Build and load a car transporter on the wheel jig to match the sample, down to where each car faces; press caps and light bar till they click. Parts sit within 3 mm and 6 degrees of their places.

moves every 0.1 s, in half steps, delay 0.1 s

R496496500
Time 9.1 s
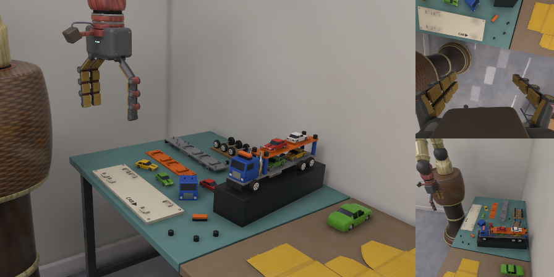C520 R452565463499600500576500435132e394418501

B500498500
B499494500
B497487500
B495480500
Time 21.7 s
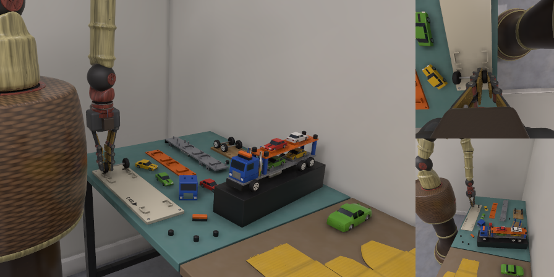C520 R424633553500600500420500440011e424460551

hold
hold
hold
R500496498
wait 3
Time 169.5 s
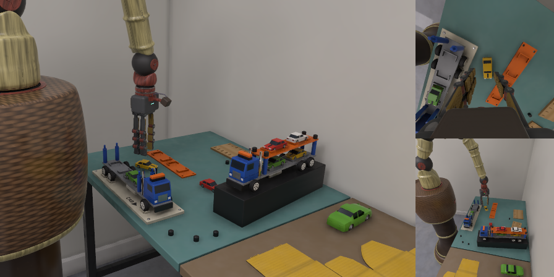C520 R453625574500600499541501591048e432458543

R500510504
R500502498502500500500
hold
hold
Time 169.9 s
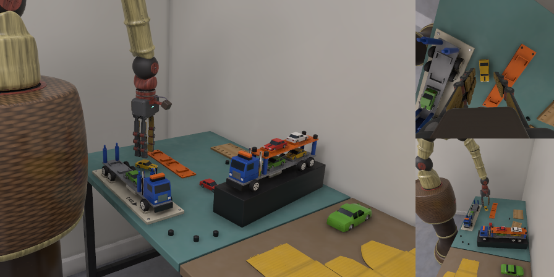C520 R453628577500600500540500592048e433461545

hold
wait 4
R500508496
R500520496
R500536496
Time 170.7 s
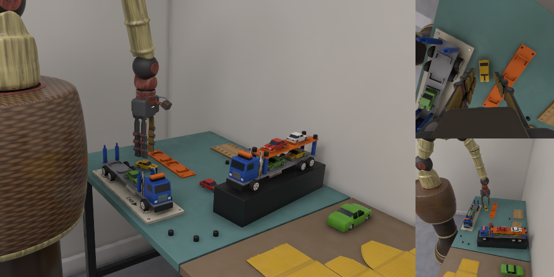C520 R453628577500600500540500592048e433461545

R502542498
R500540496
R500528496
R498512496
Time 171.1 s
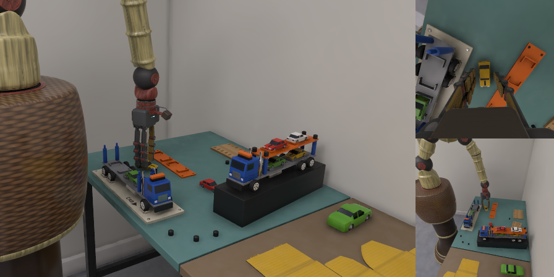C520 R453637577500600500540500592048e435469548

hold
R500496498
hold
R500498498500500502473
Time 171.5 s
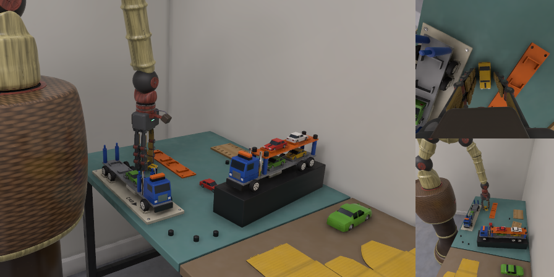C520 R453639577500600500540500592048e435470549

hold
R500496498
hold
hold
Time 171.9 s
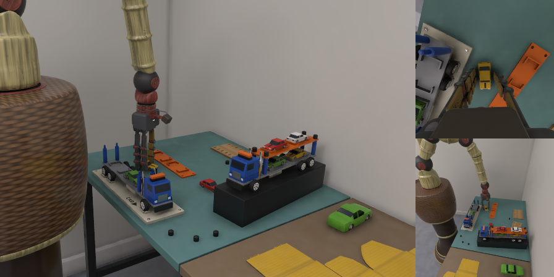C520 R453639577499600500540500592044e436470549

hold
hold
hold
R500494498
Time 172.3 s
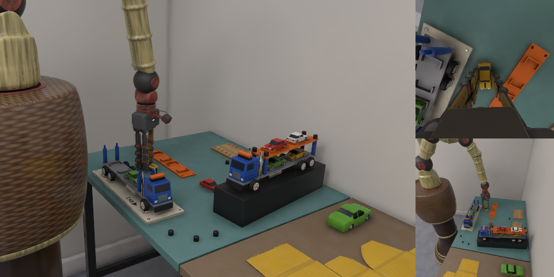C520 R453639577499600500540500592030e436470549

R500482498
R502466496500502500500
R502442492500508500500
R501426482500514500500
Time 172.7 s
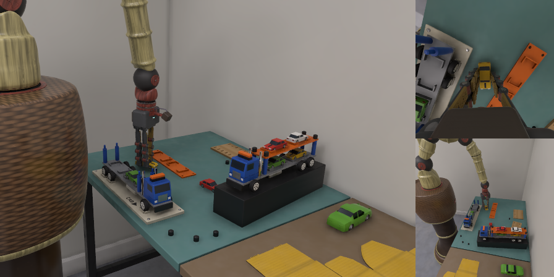C520 R453636577499600500540500592030e435468548

R503422468500522500500
R504436448498530500500
R500462426498536500500
R491484414498538502500
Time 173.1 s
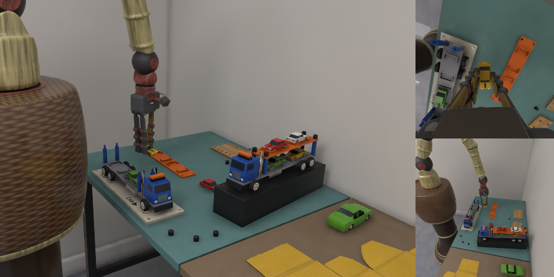C520 R453623572500600501551500586030e433454540

R462496421500538502500
R436500440500538500500
R425506460498530500500
R433514474498520500500
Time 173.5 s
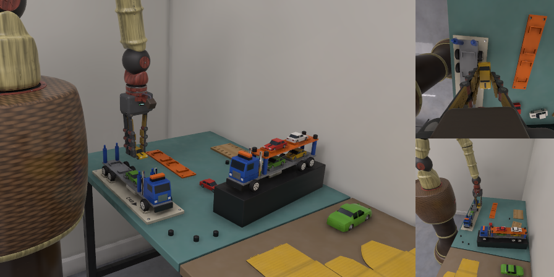C520 R447621556499600501574500567030e431450534

R454522485
R476524491500504502500
R494514496
hold
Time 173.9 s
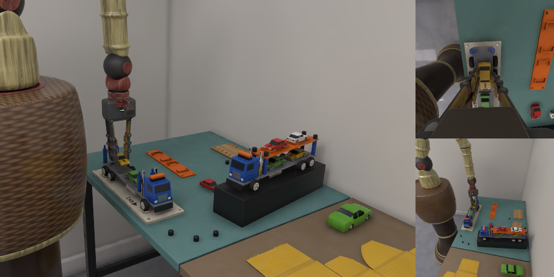C520 R436625552500600500580501560030e427453537

hold
hold
hold
hold
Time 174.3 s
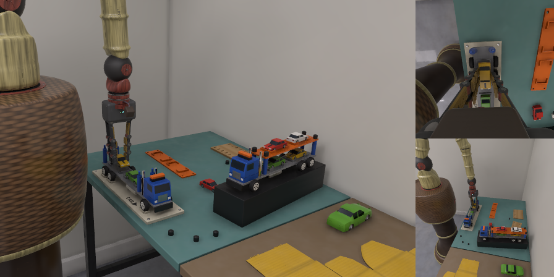C520 R436626552499600500580501559030e427453537

hold
hold
hold
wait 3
R496498496
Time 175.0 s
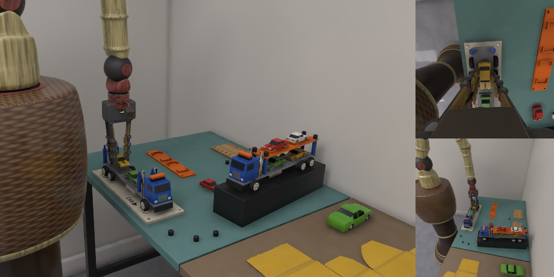C520 R436626552499600500580501559030e427453537

R496502496
R498506496
R500508496500498500500
R500508496
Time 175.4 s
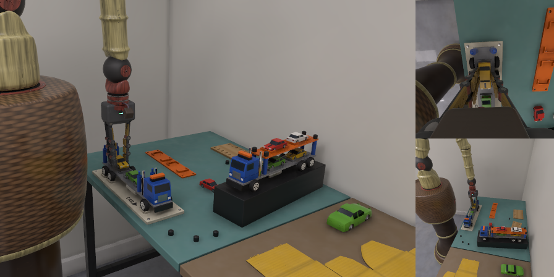C520 R436627552499600500580501560030e427454537

R500508498
R500508498
R500506498
hold
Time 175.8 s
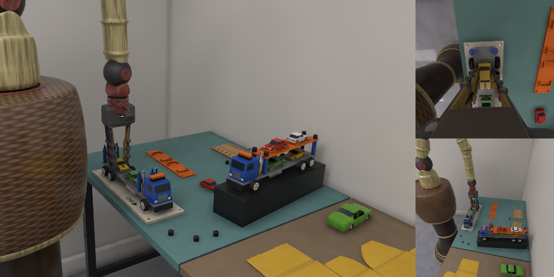C520 R436629552499600500580501560030e428456538

hold
R500500498500500500540
R500500496500500500540
R500500496500500500540
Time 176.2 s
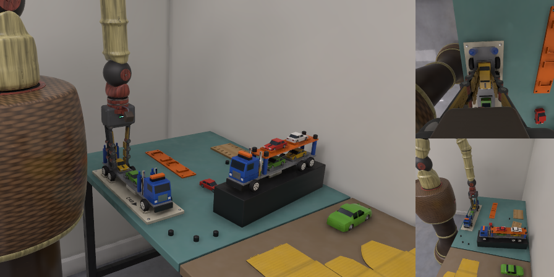C520 R436629552499600500580501560030e428457538

R500500498500500500540
R500496498500500500539
hold
hold
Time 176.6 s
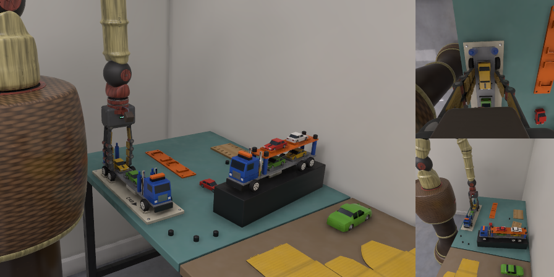C520 R436630552499600500580501560051e428457539

R500498498
hold
hold
R500488498
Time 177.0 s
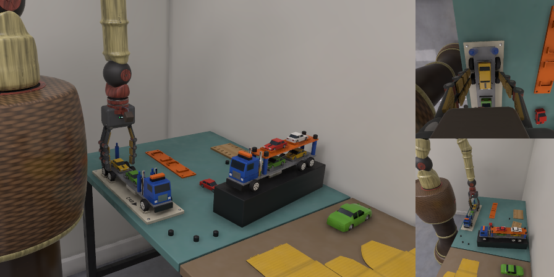C520 R436630552499600500580501560074e428457539

R500474498
R508460506
R521454519
R543460541
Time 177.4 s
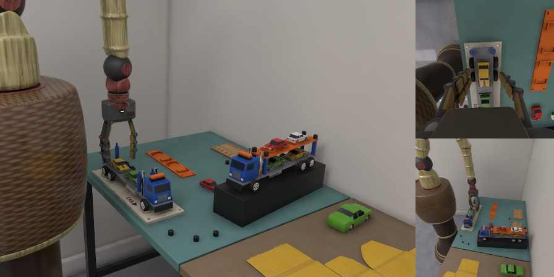C520 R436625552499600500580501560074e427453538

R564476564
R579496583500502500500
R587512591
R587522591
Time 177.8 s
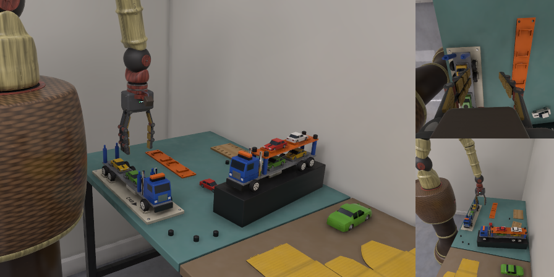C520 R450621567499600500580501560074e431452539

R581526585502500498500
R570528572
R556528558
R539526539
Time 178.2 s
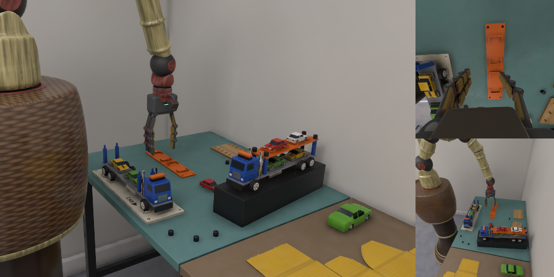C520 R465627583499600499580501559074e439462546

R523524523
R512518510
hold
hold
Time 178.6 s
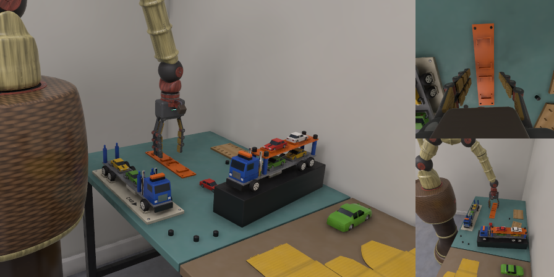C520 R471633590499600500580501559074e442470549

R500496496
hold
hold
hold
hold
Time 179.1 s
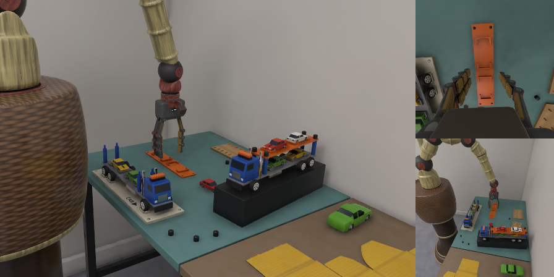C520 R471633590500600500580500559074e442470549

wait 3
R500512498
R498528498
R498538496
R500534498
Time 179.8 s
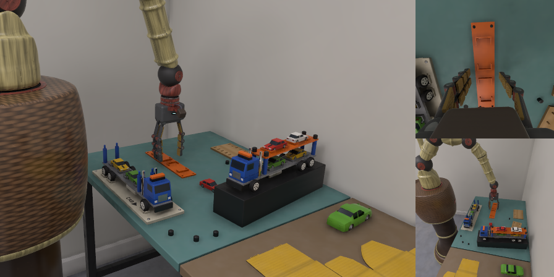C520 R471636589500600500580500559074e443473550

R500520498
hold
hold
hold
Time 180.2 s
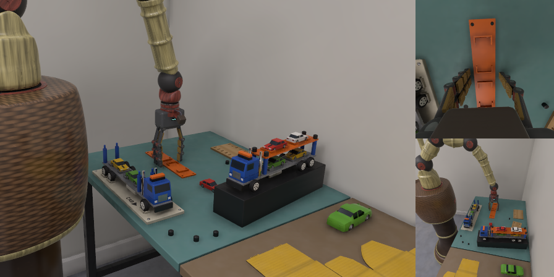C520 R471641590500600500580500559074e444477552

R500496498500502500473
Re494518486
Re494520486
R500496496
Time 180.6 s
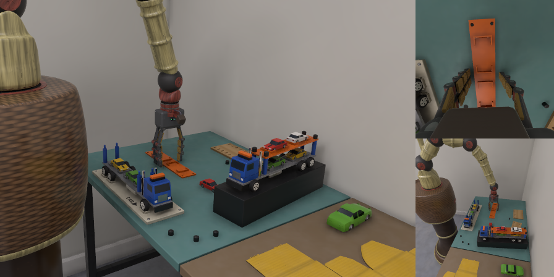C520 R471641590500600500581500559074e443477551

hold
hold
hold
R500498498
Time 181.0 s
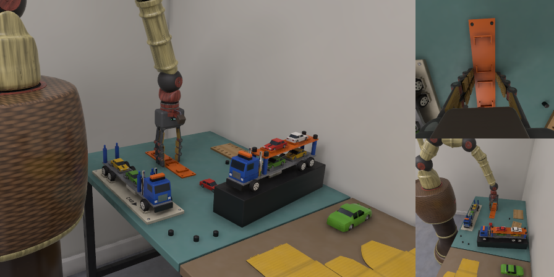C520 R471641589500600500581500559056e443478550

hold
hold
R500496498
R500484496
R498468494
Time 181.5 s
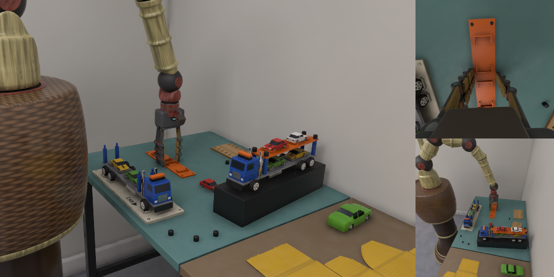C520 R471641589500600500581500559055e443478550

R493448482
R483434465
R470424443
R458424423
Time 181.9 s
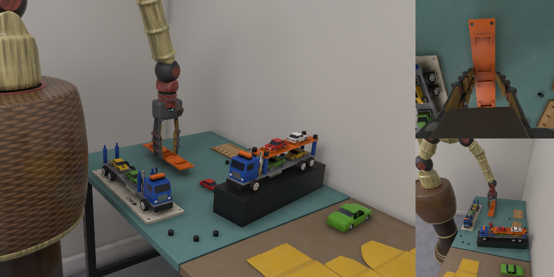C520 R469630585500600501581499559055e440469546

R449428408
R445434400498498502500
R443442396
R443450394
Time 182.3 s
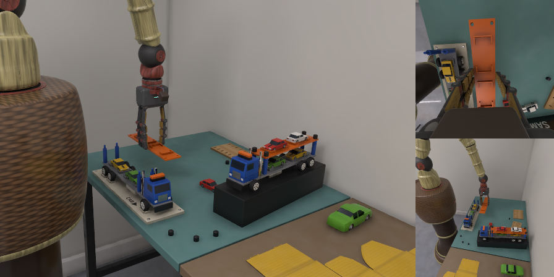C520 R458616566500600501581499559055e434451535

R447460400e472456445
R453472410e476468451
R460494427
R468510441
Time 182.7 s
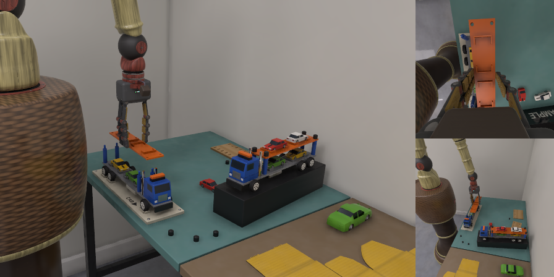C520 R447609547500600501580500559055e427441523

R481522463
R493524484
R496516494
hold
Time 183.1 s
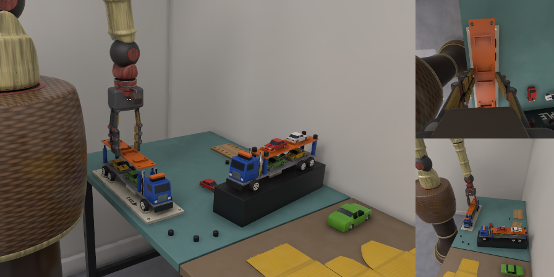C520 R444613541499600500580500559055e428442522

hold
hold
R500496496
hold
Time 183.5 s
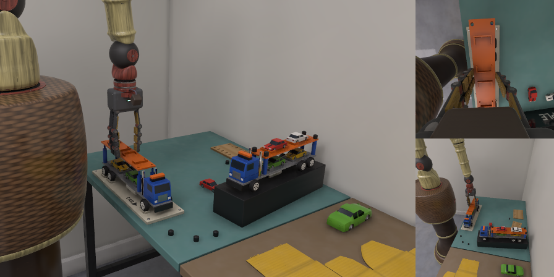C520 R444614541500600500580500559055e428443522

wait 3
R500498498
R502500498
R504502498
R502504496
